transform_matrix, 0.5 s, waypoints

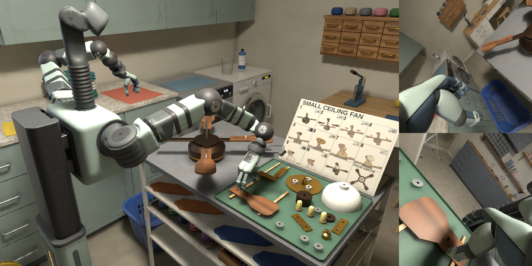R 452 -379 76, 1 -1 -100, -100 -1 -1, 58, tips 12 4 105, 20 75 105, 5 75 105, -8 34 55. L 426 331 283, 0 0 -100, -99 -17 0, 48, tips 13 -9 104, 17 -70 106, 4 -70 105, -10 -71 103. Base. Camera -314 -928 712, 62 66 -42, 72 -69 -1
right matrix: 0.008 -1.000 0.005 0.452 -1.000 -0.008 -0.011 -0.379 0.011 -0.005 -1.000 0.076; gripper: 0.058; thumb: 0.012 0.004 0.105; index: 0.020 0.075 0.105; middle: 0.005 0.075 0.105; ring: -0.008 0.034 0.055
left matrix: 0.167 -0.986 0.003 0.426 -0.986 -0.167 -0.001 0.331 0.002 -0.003 -1.000 0.283; gripper: 0.048; thumb: 0.013 -0.009 0.104; index: 0.017 -0.070 0.106; middle: 0.004 -0.070 0.105; ring: -0.010 -0.071 0.103
base: 0.000 0.000 0.000

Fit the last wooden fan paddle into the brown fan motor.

right matrix: -0.005 -1.000 0.004 0.453 -1.000 0.005 -0.012 -0.375 0.012 -0.004 -1.000 0.026; index: 0.020 0.074 0.105; middle: 0.005 0.074 0.105
left matrix: 0.167 -0.986 0.003 0.426 -0.986 -0.167 -0.002 0.331 0.002 -0.003 -1.000 0.283; index: 0.018 -0.070 0.105; middle: 0.003 -0.070 0.106
